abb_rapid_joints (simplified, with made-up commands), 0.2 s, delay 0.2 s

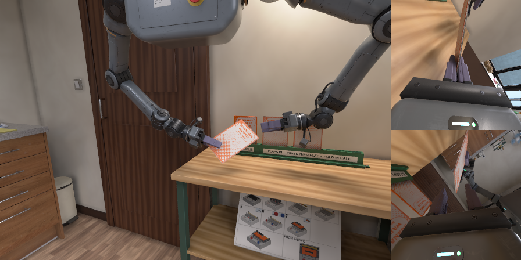R joints 9 71 -66 96 -24 55 34, 236 -241 978, -1 98 -19, -92 7 40, 44. L joints 39 34 -119 97 11 16 -109, 171 -60 912, -11 -95 -30, -75 -12 65, 7. Torso joints 604. Base. Camera -692 -223 1164, 94 28 -21, 28 -96 -3
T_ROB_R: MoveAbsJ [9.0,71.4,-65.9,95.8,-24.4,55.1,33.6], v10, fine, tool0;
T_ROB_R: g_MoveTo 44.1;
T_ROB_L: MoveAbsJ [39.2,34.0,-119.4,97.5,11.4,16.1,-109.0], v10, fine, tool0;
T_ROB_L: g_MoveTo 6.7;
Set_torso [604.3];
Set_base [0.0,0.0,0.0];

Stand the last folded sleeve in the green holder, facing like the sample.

T_ROB_R: MoveAbsJ [10.4,69.8,-66.0,92.9,-26.5,58.9,34.2], v60, fine, tool0;
T_ROB_L: MoveAbsJ [52.8,31.6,-121.6,100.3,-0.8,12.5,-111.8], v300, fine, tool0;
T_ROB_L: g_MoveTo 0.0;
